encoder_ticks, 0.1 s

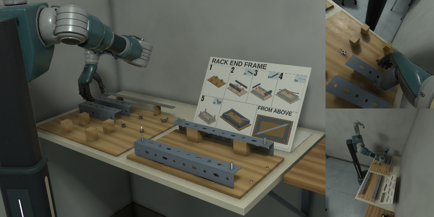R joints 60 26 -70 85 -97 99 88, 488 -62 108, 19 -23 -95, -83 48 -28, 51, tips 15 14 125, 21 80 126, 4 80 125, -12 80 122, -28 82 109. Torso joints 804. Base. Camera -1122 -646 633, 92 17 -34, 15 -99 -7
2726,2348,1253,3011,939,3177,3046,51,15,14,125,21,80,126,4,80,125,-12,80,122,-28,82,109,804,0,0,2048

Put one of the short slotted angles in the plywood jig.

2708,2331,1242,2972,921,3150,3020,52,15,14,124,21,80,126,4,80,125,-12,80,122,-28,82,109,804,0,0,2048
